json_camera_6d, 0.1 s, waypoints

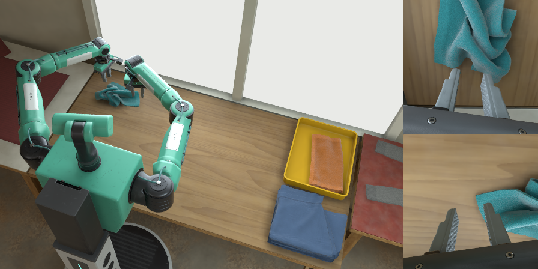R -319 -201 2186, -4 60 80, -100 -9 2, 34. L -488 -294 2248, -4 59 81, -46 70 -54, 28. Base. Camera 1780, 3 -59 -81
{"right": {"position": [-0.319, -0.201, 2.186], "rotation": [-0.080, 0.798, -0.597, -0.996, -0.088, 0.015], "gripper": 0.034}, "left": {"position": [-0.488, -0.294, 2.248], "rotation": [0.885, 0.394, -0.248, -0.464, 0.704, -0.538], "gripper": 0.028}, "base": [0.000, 0.000, 0.000]}

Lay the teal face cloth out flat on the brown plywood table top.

{"right": {"position": [-0.330, -0.202, 2.210], "rotation": [-0.080, 0.799, -0.597, -0.996, -0.088, 0.016], "gripper": 0.034}, "left": {"position": [-0.486, -0.306, 2.279], "rotation": [0.885, 0.394, -0.248, -0.464, 0.704, -0.537], "gripper": 0.028}, "base": [0.000, 0.001, 0.000]}
